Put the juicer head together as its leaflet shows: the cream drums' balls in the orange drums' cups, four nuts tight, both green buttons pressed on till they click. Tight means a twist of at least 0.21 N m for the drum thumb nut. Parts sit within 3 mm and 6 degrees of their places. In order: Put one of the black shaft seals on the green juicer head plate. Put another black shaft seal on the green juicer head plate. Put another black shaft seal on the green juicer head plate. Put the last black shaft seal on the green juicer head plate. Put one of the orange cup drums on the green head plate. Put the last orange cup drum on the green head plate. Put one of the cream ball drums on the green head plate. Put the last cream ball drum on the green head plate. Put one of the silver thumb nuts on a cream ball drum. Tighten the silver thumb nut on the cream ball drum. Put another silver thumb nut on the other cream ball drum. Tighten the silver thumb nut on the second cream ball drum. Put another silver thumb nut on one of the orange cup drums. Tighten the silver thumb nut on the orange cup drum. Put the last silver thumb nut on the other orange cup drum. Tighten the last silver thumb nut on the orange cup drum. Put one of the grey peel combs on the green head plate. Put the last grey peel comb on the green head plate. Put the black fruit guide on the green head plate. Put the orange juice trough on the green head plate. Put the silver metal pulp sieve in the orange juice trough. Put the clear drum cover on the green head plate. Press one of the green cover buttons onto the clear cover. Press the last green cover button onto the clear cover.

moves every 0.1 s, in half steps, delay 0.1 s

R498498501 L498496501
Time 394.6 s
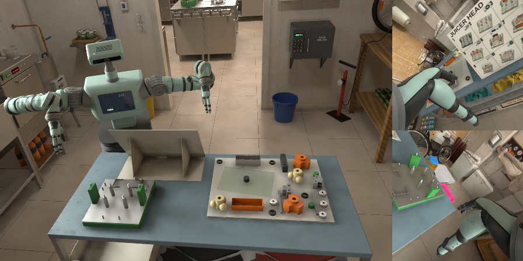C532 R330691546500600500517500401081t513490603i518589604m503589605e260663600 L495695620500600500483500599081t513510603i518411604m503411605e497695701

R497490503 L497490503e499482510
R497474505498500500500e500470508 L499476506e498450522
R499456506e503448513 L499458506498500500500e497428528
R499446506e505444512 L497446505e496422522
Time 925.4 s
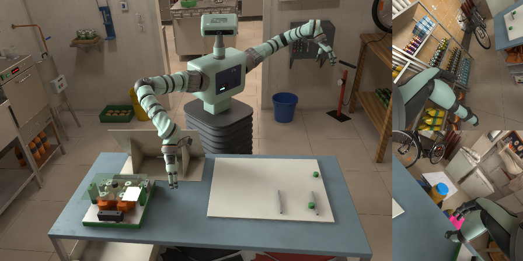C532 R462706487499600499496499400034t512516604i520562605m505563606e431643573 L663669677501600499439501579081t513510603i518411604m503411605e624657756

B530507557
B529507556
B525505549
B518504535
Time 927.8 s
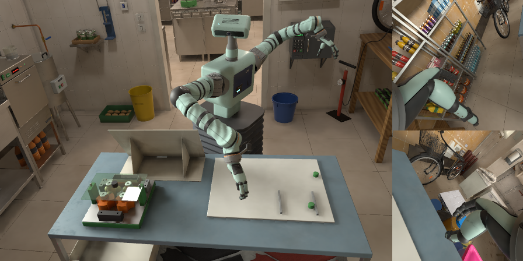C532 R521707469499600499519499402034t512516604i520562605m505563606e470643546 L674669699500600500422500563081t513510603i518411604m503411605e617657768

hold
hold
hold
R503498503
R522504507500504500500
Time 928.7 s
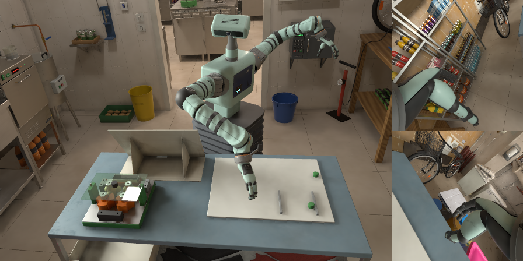C532 R533710472499600500511500401034t512516604i520562605m505563606e476643543 L674670699500600500422500563081t513510603i518411604m503411605e617657768

R591524523500518500500
R592524525499518498500
R591524523499518498500
R591524523500520500500
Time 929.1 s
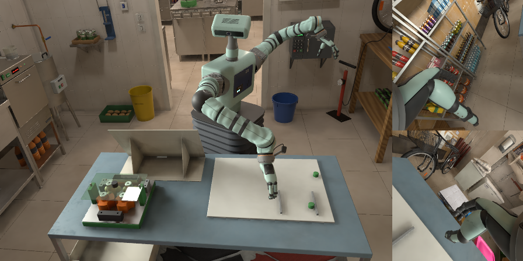C532 R550715476499600500499500400034t512516604i520562605m505563606e492645538 L674670699500600500422500563081t513510603i518411604m503411605e617657768

R593524522500518500500
R593526522499518498500
R591526523499518498500
R585524523500518500500
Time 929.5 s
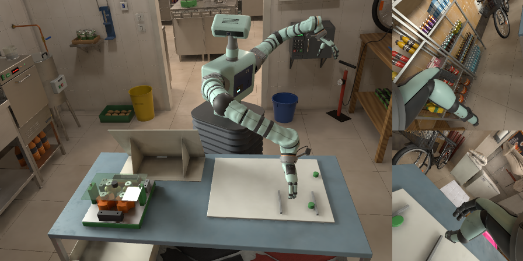C532 R574722481500600500483500401034t512516604i520562605m505563606e513650537 L674670699500600500422500563081t513510603i518411604m503411605e617657768

R577524519498516501500
R565522517497512499500
R552520514499510498500
R535520509499508498500
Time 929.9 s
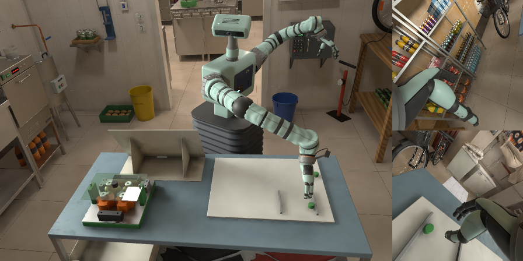C532 R590728485500600500472500404034t512516604i520562605m505563606e533658542 L674670700500600500422500563081t513510603i518411604m503411605e617657768

R519518506497506499500
R508512504
R501506502500500500500
hold
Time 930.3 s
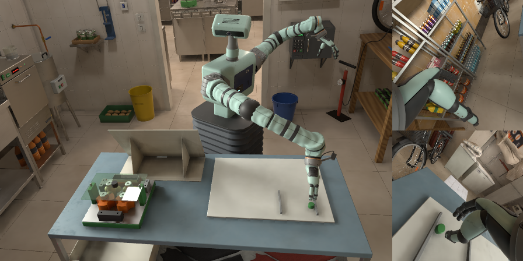C532 R595732487500600500468500405034t512516604i520562605m505563606e540663545 L674670700500600500422500563081t513510603i518411604m503411605e617657768

hold
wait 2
R496498499
R495498498
hold
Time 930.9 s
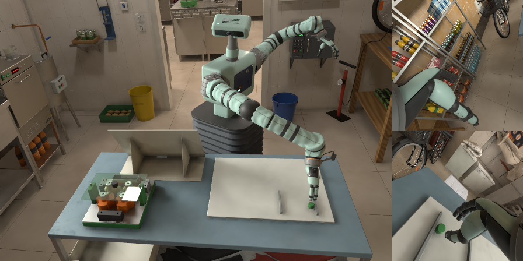C532 R595732486500600500468500405034t512516604i520562605m505563606e541664545 L674670700500600500422500563081t513510603i518411604m503411605e617657768

hold
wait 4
R496518501
R499538503
R499546503
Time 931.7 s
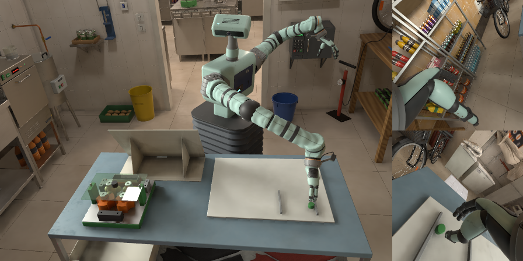C532 R595733486500600500468500405034t512516604i520562605m505563606e541665546 L674670700500600500422500563081t513510603i518411604m503411605e617657768

R496548501
R498538501
R498524501
R496512501
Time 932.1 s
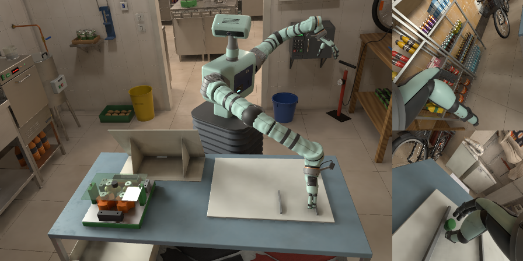C532 R595744486500600500468500405034t512516604i520562605m505563606e544673548 L674670700500600500422500563081t513510603i518411604m503411605e617657768

hold
hold
Rt500503500i500497500m500497500
Rt500505500i500495500m500494500
